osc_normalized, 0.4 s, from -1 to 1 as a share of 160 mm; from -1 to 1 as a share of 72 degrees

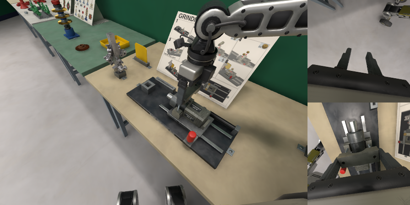R 398 -153 143, -1 0 -100, 65 -76 0, 96. L 360 410 259, 0 0 -100, -98 -18 0, 40. Base. Head -5 50. Camera 117 -7 439, 64 -6 -77, -9 -100 0

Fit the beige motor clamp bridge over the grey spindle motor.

[0.000, 0.015, -0.004, 0.000, 0.002, -0.004, -0.55, 0.000, 0.000, 0.000, 0.000, 0.000, 0.000, 0.27, 0.000, 0.000, 0.000, 0.000, 0.000]
